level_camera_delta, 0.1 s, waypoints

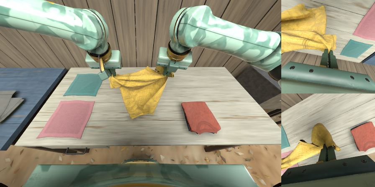R 117 278 337, -1 94 34, 99 6 -16, 4. L -127 279 334, -1 94 35, -100 -1 0, 4. Base. Head 0 52. Camera 1381, 0 79 61, 100 0 0

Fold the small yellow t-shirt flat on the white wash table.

R501501501500500500496 L500501501500500500502 B499500500 E502498
